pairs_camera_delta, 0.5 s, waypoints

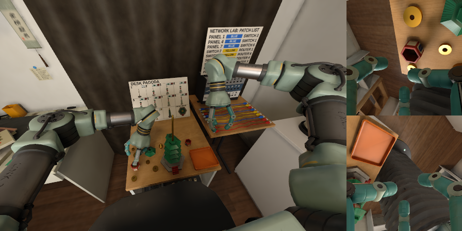R 192 46 495, 10 97 23, 21 20 -96, 40, tips 0 -20 133, 28 16 147, -28 16 147. L -187 202 568, -36 86 36, 69 -2 72, 41, tips 0 14 133, 31 -18 147, -31 -17 147. Base. Camera 613, 0 -75 -66

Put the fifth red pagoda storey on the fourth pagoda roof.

R: position x=+43 y=+44 z=-59 rotation rx=-0.4 ry=+0.2 rz=-0.2 grip=+1 thumb thumb_x=+0 thumb_y=+0 thumb_z=+0 index index_x=+0 index_y=+0 index_z=+0 middle middle_x=+1 middle_y=+0 middle_z=+0 | L: position x=+2 y=+23 z=+21 rotation rx=+0.6 ry=-2.2 rz=-1.9 grip=-1 thumb thumb_x=+0 thumb_y=-1 thumb_z=+0 index index_x=+0 index_y=+0 index_z=+0 middle middle_x=+0 middle_y=+0 middle_z=+0 | base forward=+0 left=+0 turn_left=+0.0
